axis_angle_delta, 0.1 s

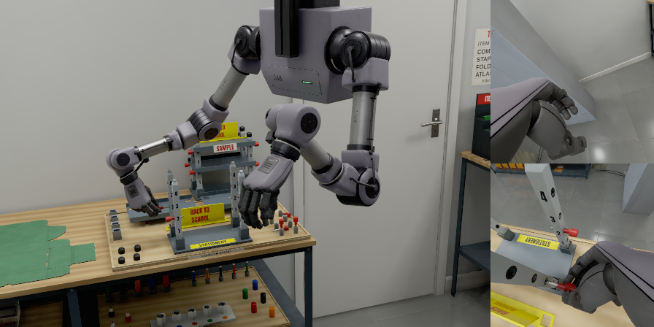R 292 -487 982, -65 -18 -74, 35 80 -50, 12, tips 14 34 125, 22 61 125, 5 60 126, -12 43 56, -28 40 51. L 480 310 1250, 0 0 -100, -100 0 0, 38, tips 15 -21 124, 23 -73 125, 5 -73 125, -13 -74 122, -34 -74 109. Base. Camera 1204 1177 1738, -59 -75 -31, -78 63 -4

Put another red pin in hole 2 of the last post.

right position: -0.8 0.4 -0.1; rotation: 0.30 0.95 0.00 0.4; gripper: 0.0; thumb: 0.2 1.6 -0.5; index: -0.1 -0.7 -0.2; middle: 0.0 -0.9 -0.4; ring: 0.0 0.0 0.0; little: 0.0 0.0 0.0
left position: 0.0 0.0 0.0; gripper: 3.8; thumb: 0.0 0.1 0.0; index: 0.0 0.0 0.0; middle: 0.0 0.0 0.0; ring: 0.0 0.0 0.0; little: 0.0 0.0 0.0
